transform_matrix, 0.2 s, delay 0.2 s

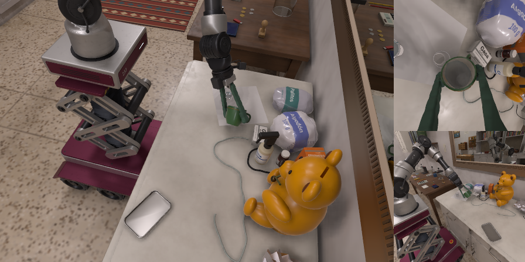R 585 -83 51, 42 -23 -88, 73 -48 48, 73. Camera 564 -685 741, -11 58 -80, 97 24 4
matrix: 0.532 0.734 0.422 0.585 0.846 -0.481 -0.229 -0.083 0.035 0.479 -0.877 0.051; gripper: 0.073

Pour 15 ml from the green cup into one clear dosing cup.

matrix: 0.531 0.741 0.411 0.585 0.834 -0.372 -0.406 -0.080 -0.148 0.559 -0.816 0.056; gripper: 0.056
